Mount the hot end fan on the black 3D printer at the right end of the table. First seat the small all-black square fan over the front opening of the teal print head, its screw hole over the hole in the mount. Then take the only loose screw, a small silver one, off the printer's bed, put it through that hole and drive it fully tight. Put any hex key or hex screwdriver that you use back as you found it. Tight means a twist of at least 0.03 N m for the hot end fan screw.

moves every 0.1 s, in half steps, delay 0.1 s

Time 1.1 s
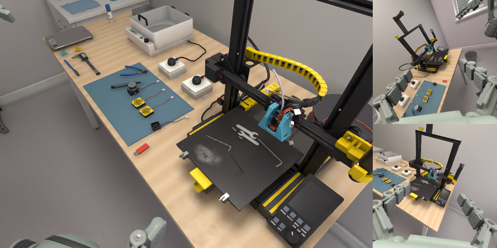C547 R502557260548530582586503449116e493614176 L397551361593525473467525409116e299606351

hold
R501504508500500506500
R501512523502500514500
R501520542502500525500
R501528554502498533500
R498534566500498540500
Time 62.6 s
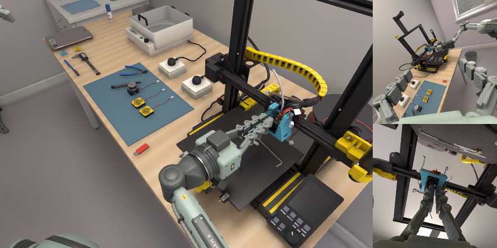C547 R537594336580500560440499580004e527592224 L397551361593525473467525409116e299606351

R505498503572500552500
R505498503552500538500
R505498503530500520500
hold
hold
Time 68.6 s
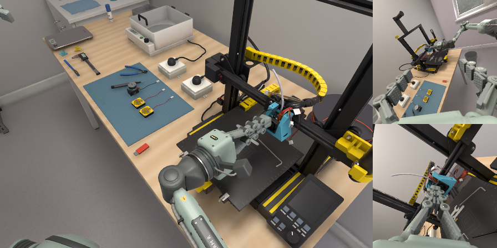C547 R536594336580500560512598483000e527593224 L397551361593525473467525409116e299606351

R509500508586500565500
R509500508586500565500
R509500508586500565500
R511500507586500565500
R511500507588500564500
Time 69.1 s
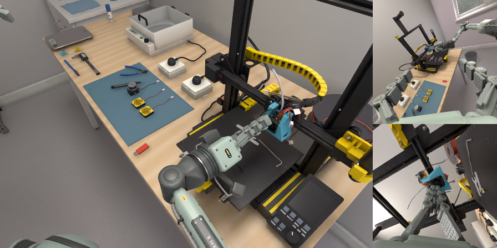C547 R536594336580501560457570557000e527593224 L397551361593525473467525409116e299606351

R511500507585500563500
R511498507585500563500e501496504
R511498507586500565500e503496501
R511498507583500561500e503500501
R510498505569500551500e501500502
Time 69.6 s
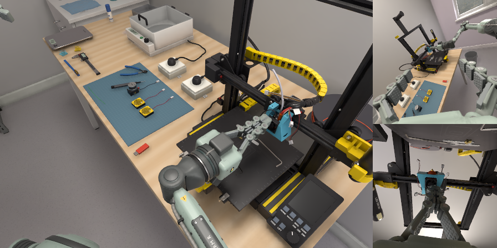C547 R536594336580501560443469576000e527592223 L397551361593525473467525409116e299606351

R510498505552500536500e501498502
R510498505527500519500
hold
R510498505503502501500
hold
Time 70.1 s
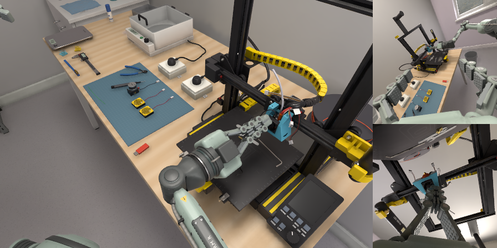C547 R536594336580501561450443566000e527592223 L397551361593525473467525409116e299606351

hold
R502498499
R496498495499500496500
R494500496483500487500
R497500497464500474500
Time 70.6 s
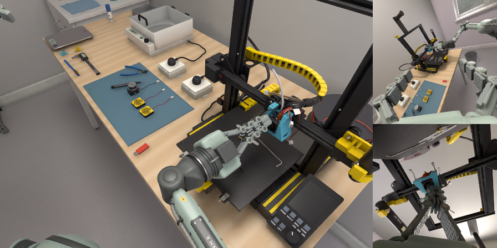C547 R536594335580500560449446567000e527592223 L397551361593525473467525409116e299606351

R499500498442500456500
R500500500423500443500
R498500501417500439500
R500500500416500437500
R500502500415500437500
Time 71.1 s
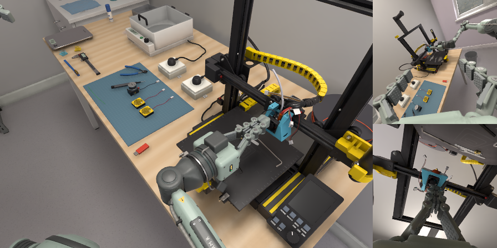C547 R536594335580500560441521578000e527592223 L397551361593525473467525409116e299606351

R500500500415500437500
R500500500416500437500
R500500500416500435500
R500500500414500435500
R500500500415500437500
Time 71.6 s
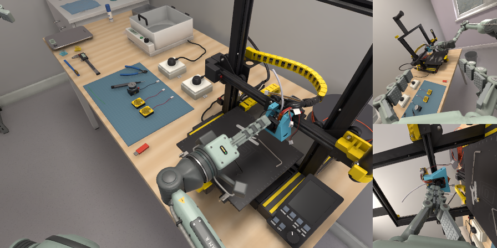C547 R536594335580500560480594527000e527592223 L397551361593525473467525409116e299606351

R500500500415500437500
R500500500416500437500
R500500500416500437500
R500500500415500437500
R500500500415500437500
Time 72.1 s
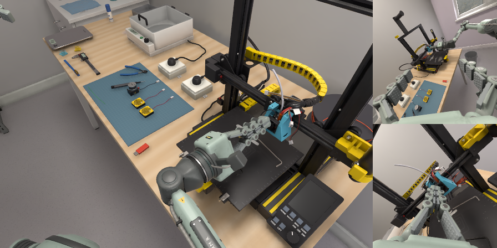C547 R536594335580500560537579451000e527592223 L397551361593525473467525409116e299606351

R500500500416500437500
R500500500416500437500
R500500500415500437500
R500500500415500437500
R500500500414498435500
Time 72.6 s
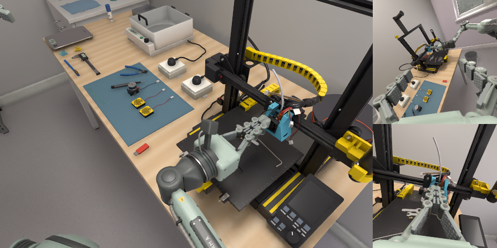C547 R536594335580500560560491420000e527592223 L397551361593525473467525409116e299606351

R500500500414498435500
R500500500419500438500
R500500500433500450500
R500500500451500465500
R500500500475500481500
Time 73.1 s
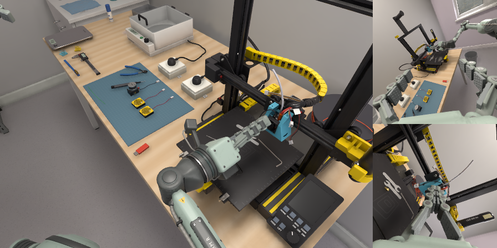C547 R536594335580500560533417456000e527592223 L397551361593525473467525409116e299606351

hold
hold
hold
R503500503
R506500506
R508500506
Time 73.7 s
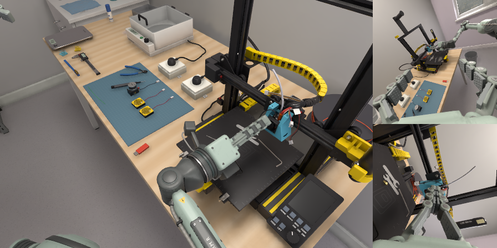C547 R536594335580500560529412462000e527592223 L397551361593525473467525409116e299606351

R508500506503500501500
R510500505517500513500
R510500505536500528500
R510500505558502544500
R510500505577502557500
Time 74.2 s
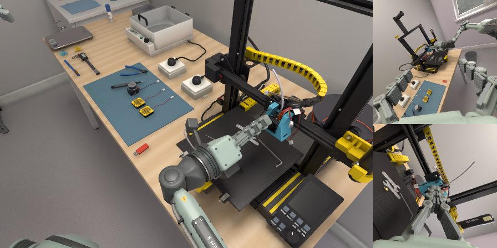C547 R536594336580500561538422451000e527592223 L397551361593525473467525409116e299606351

R510500505585500563500
R510498505586500565500
R510498505586502565500
R510498505586502565500
R510498505585500563500
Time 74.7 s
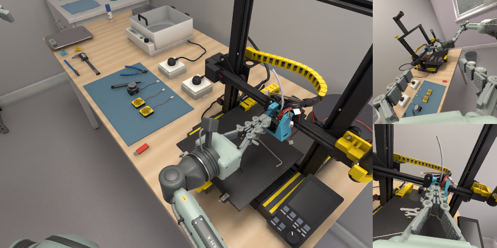C547 R536594336580501560560506420000e527592223 L397551361593525473467525409116e299606351

R510498505587500562500
R510498505587502562500
R510498505586502565500
R510498505586500565500
R510498505586500565500
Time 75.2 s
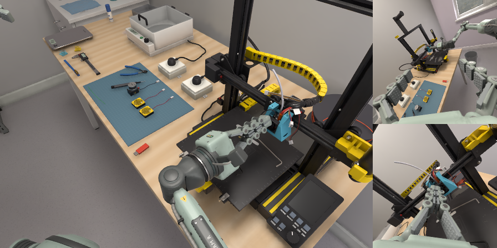C547 R536594336580500560529587461000e527593223 L397551361593525473467525409116e299606351

R510498505586502565500
R510498505586502565500
R510498505587502562500
R510500505585500563500
R510498505586500565500
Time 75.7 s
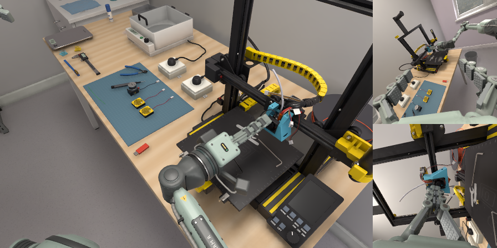C547 R536594336580500560471588538000e527593224 L397551361593525473467525409116e299606351

R510498505586500565500
R510500505586502565500
R510500505586502565500
R510500505588500564500
R510500505585500561500
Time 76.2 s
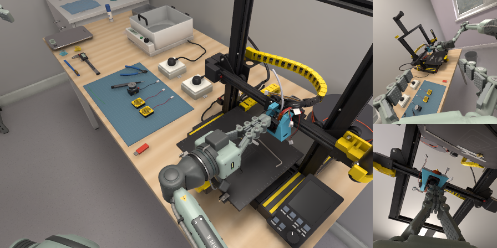C547 R536594336580501560440507580000e527593224 L397551361593525473467525409116e299606351

R510500505567500550500
R510500505548500537500
R510500505528502520500
hold
R510500505503500501500
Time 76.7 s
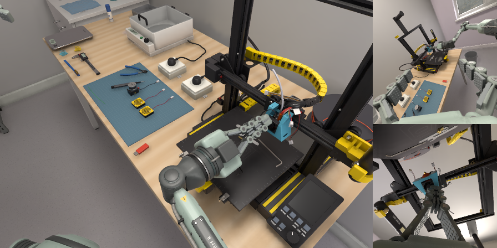C547 R536594336580500560450444566000e527594224 L397551361593525473467525409116e299606351

hold
hold
R502500499
R496500495497500497500
R494498494483500487500
